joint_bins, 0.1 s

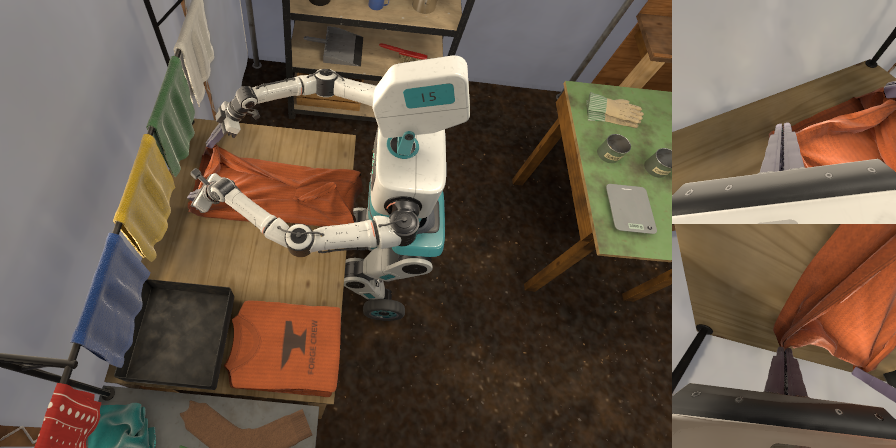R joints 81 23 -72 57 69 -58 14, 754 -140 900, 58 26 -77, -34 94 6, 2. L joints 84 16 -84 49 -105 49 20, 771 88 884, 61 -27 -75, -31 -95 9, 3. Torso joints 282. Base. Camera 264 866 2304, -1 -46 -89, -99 -9 6

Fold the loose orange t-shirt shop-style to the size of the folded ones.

127 130 130 128 130 127 126 0 127 132 132 129 134 128 122 0 128 128 128 128
